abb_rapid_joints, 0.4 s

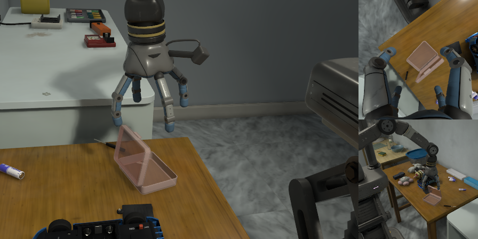R joints -68 58 76 -5 52 -33, 202 408 136, 2 -12 -99, -23 96 -12, 113, tips 0 -63 123, 63 0 123, 0 64 124, -64 0 124. Torso joints 242. Camera -399 555 420, 85 -28 -44, -27 -96 8
MoveAbsJ [-67.8,58.2,75.9,-4.5,51.9,-32.8], vmax, fine, tool0;
g_MoveTo 113.1;
Set_thumb [0.0,-63.0,123.4];
Set_index [63.0,0.0,123.5];
Set_middle [0.0,63.5,123.6];
Set_ring [-64.1,0.0,123.6];
Set_torso [242.1];

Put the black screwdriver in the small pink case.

MoveAbsJ [-61.0,61.0,70.7,8.8,53.9,-21.7], vmax, fine, tool0;
g_MoveTo 83.3;
Set_thumb [0.0,-51.5,123.4];
Set_index [43.7,0.0,123.4];
Set_middle [0.0,44.4,123.5];
Set_ring [-44.9,0.0,123.5];
